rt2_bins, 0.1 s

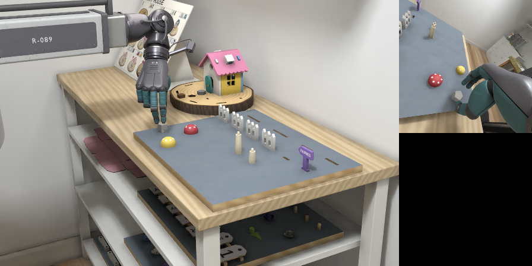R 516 -70 63, 2 2 -100, -54 -84 -2, 42, tips 15 19 122, 24 76 123, 7 76 123, -8 31 79, -18 32 71. Base. Camera 16 -1266 505, 42 83 -36, 89 -46 -3

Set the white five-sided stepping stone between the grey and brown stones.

0 128 128 124 128 128 132 163 128 130 128 128 126 128 128 126 128 128 128 128 128 128 128 128 128 128
